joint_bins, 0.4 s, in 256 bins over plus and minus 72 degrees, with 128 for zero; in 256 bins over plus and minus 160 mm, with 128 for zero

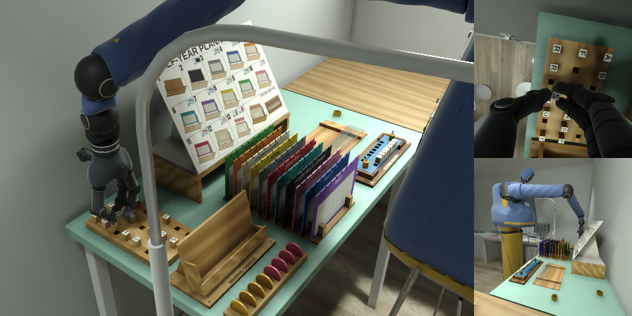R joints 93 -11 -118 71 -64 11 -107, 759 276 82, 1 0 -100, 19 -98 0, 6, tips 0 -14 176, 15 13 177, -15 16 178. Torso joints 821. Base. Camera -74 765 856, 56 -61 -56, -74 -67 0

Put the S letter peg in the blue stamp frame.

129 149 142 159 116 113 193 0 128 128 128 128 128 128 128 128 128 128 128 128 128
